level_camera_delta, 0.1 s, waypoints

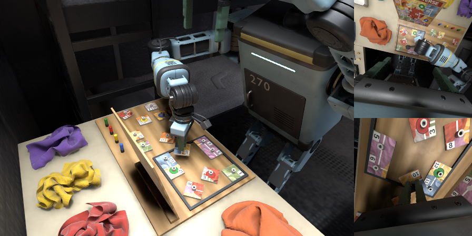R 22 570 584, 0 100 0, -35 -1 -94, 13. L 62 159 557, 0 100 0, -54 0 84, 110. Base. Camera 637, 0 61 79, 100 -1 0

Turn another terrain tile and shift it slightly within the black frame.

R494501501500458500494 L500500500500500500500 B500500500
